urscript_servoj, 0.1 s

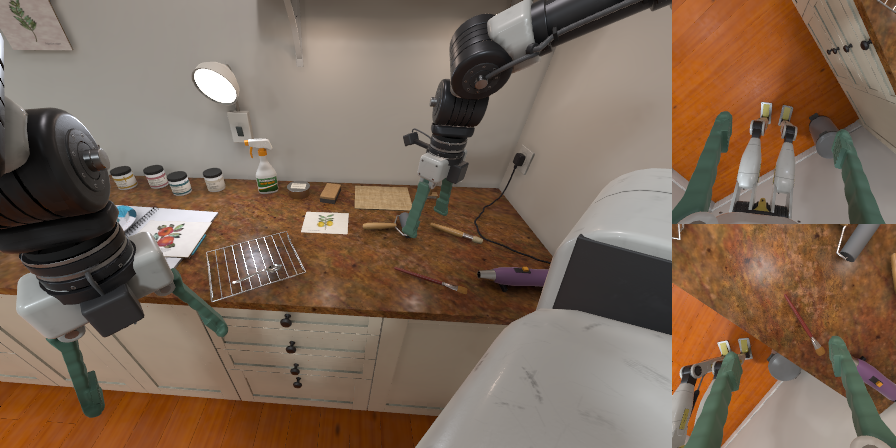R joints 13 133 -6 118 -50 27 130, 416 -544 226, 3 0 -100, 1 -100 0, 109. L joints 158 0 -112 106 -56 36 -161, 434 -8 263, 0 0 -100, 0 -100 0, 124. Torso joints 495. Camera 167 -56 596, 60 -52 -60, -66 -75 0
servoj([0.2319, 2.3277, -0.1003, 2.0603, -0.8803, 0.4761, 2.2660]) # right
rq_move(31) # right
servoj([2.7506, -0.0057, -1.9561, 1.8532, -0.9707, 0.6275, -2.8090]) # left
rq_move(0) # left
set_torso([0.495])

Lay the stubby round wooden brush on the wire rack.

servoj([0.3039, 2.2384, -0.2193, 2.0147, -0.8478, 0.3933, 2.1265]) # right
rq_move(113) # right
servoj([2.7509, -0.0068, -1.9559, 1.8524, -0.9710, 0.6282, -2.8087]) # left
